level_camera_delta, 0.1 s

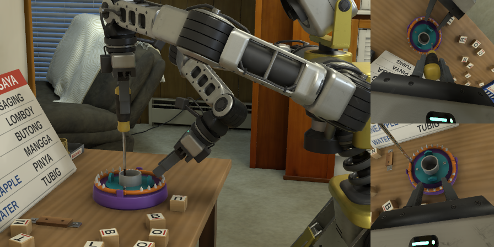R -49 445 1327, -72 68 14, 20 0 98, 45. L -131 294 1297, 3 100 2, 18 1 -98, 31. Base. Camera 522, 0 25 97, 100 -1 0

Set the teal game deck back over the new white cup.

R488513502500500500500 L500512500499500499490 B500500500
